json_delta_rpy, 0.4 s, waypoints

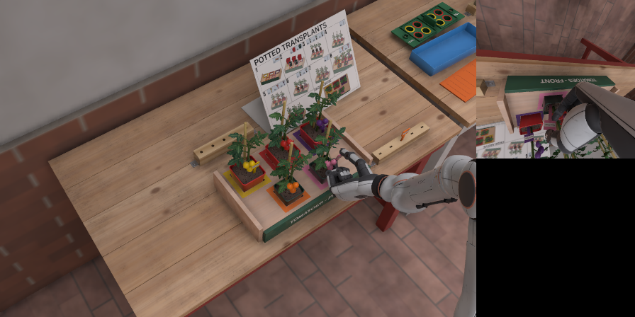R 728 -134 926, 99 -8 -13, -6 56 -82, 11, tips 21 43 176, 22 86 178, 10 64 90, -14 61 80, -31 59 73. Base. Camera 56 461 2119, 54 -21 -82, -37 -93 0

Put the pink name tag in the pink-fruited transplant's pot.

{"arm": {"position": {"x": 0.4, "y": 1.3, "z": -4.0}, "rotation": {"roll": -0.1, "pitch": 0.0, "yaw": 0.0}, "grip": 0.00, "thumb": {"thumb_x": 0.1, "thumb_y": 3.5, "thumb_z": -0.7}, "index": {"index_x": 0.4, "index_y": -3.8, "index_z": -0.4}, "middle": {"middle_x": -1.0, "middle_y": -1.0, "middle_z": 5.1}, "ring": {"ring_x": 0.1, "ring_y": -1.4, "ring_z": 4.7}, "little": {"little_x": 1.3, "little_y": -1.9, "little_z": 3.9}}, "base": {"forward": 0.2, "left": 0.2, "turn_left": 0.0}}
